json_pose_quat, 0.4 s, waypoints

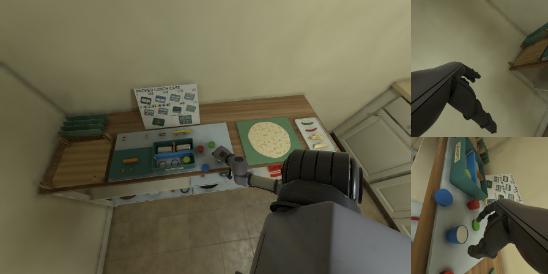R 279 -436 99, 7 -47 -88, 100 -2 9, 38, tips 14 10 124, 24 82 125, 5 44 75, -11 40 66, -27 38 60. L 386 238 296, 52 30 -80, -83 -7 -56, 96, tips 15 12 123, 26 -105 124, 5 -106 125, -16 -106 122, -40 -102 103. Base. Camera 191 -60 953, 23 -45 -86, -89 -46 0
{"right": {"position": [0.279, -0.436, 0.099], "rotation": [0.199, 0.701, 0.669, -0.144], "gripper": 0.038, "thumb": [0.014, 0.010, 0.124], "index": [0.024, 0.082, 0.125], "middle": [0.005, 0.044, 0.075], "ring": [-0.011, 0.040, 0.066], "little": [-0.027, 0.038, 0.060]}, "left": {"position": [0.386, 0.238, 0.296], "rotation": [0.296, -0.722, 0.616, -0.106], "gripper": 0.096, "thumb": [0.015, 0.012, 0.123], "index": [0.026, -0.105, 0.124], "middle": [0.005, -0.106, 0.125], "ring": [-0.016, -0.106, 0.122], "little": [-0.040, -0.102, 0.103]}, "base": [0.000, 0.000, 0.000]}

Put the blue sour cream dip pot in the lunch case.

{"right": {"position": [0.278, -0.435, 0.059], "rotation": [0.196, 0.702, 0.670, -0.141], "gripper": 0.037, "thumb": [0.015, 0.010, 0.124], "index": [0.024, 0.081, 0.125], "little": [-0.027, 0.037, 0.059]}}
